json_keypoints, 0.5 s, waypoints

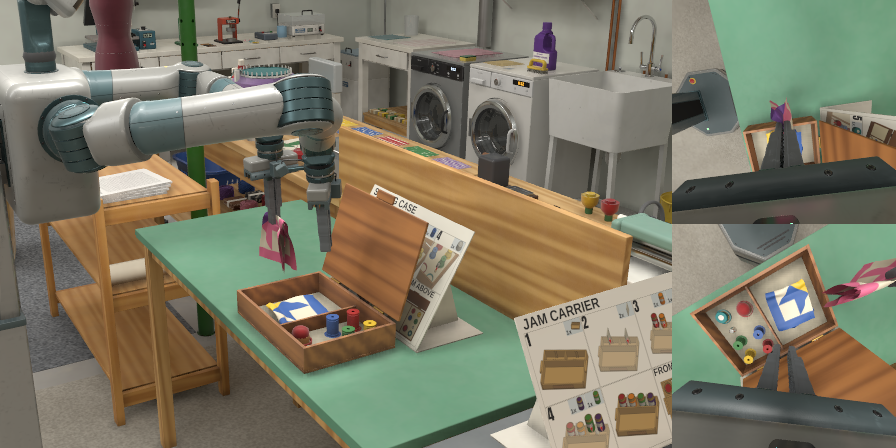R 602 -229 212, 11 6 -99, 59 80 12, 14. L 576 -10 213, 4 1 -100, 100 0 4, 2. Base. Camera -287 -1818 913, 47 82 -34, 87 -50 0
{"right": {"points": [588.7, -236.4, 330.6, 592.2, -242.5, 209.6, 612.4, -215.1, 213.7]}, "left": {"points": [571.1, -11.9, 333.2, 587.2, -10.3, 213.8, 565.1, -10.4, 212.9]}, "base": [0.0, 0.0, 0.000]}

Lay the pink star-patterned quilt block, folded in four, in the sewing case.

{"right": {"points": [651.2, -274.8, 386.1, 651.0, -287.6, 265.6, 658.6, -254.2, 266.9]}, "left": {"points": [577.3, -131.4, 314.6, 599.5, -131.3, 196.1, 577.3, -131.3, 194.0]}, "base": [0.0, 0.5, 0.000]}
